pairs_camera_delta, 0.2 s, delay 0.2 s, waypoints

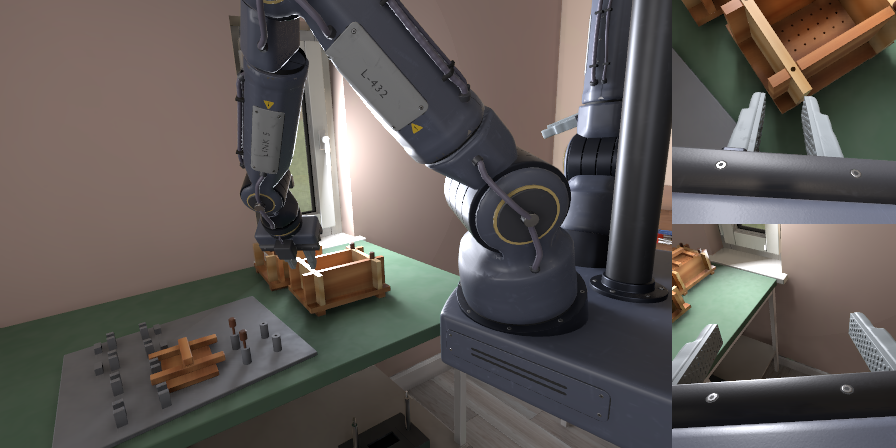R 546 -239 926, -72 27 64, 56 -31 76, 110. L -68 77 737, 18 61 77, 98 -3 -21, 31. Base. Camera 376, -8 -97 -24

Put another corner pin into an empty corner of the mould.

R: position x=+0 y=+0 z=+1 | L: position x=-79 y=+19 z=-55 rotation rx=-0.1 ry=-3.2 rz=-1.1 | base forward=+0 left=-1 turn_left=+0.0
